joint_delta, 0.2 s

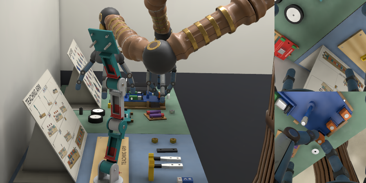R joints -38 94 133 132 -61 -56 77, 434 -322 78, 0 0 -100, -100 -4 0, 12, tips 0 -16 178, 115 0 177, 0 15 178, -116 0 177. L joints 19 58 -76 94 55 -104 69, 667 -27 172, 5 2 -100, -100 -5 -5, 195, tips 0 110 179, 110 0 179, 0 -110 179, -110 0 179. Torso joints 474. Base. Camera 506 1751 652, 2 -96 -27, -100 -2 2

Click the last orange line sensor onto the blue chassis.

R499494504499514498493488t500520488i500500500m500473481r500500500 B500500500
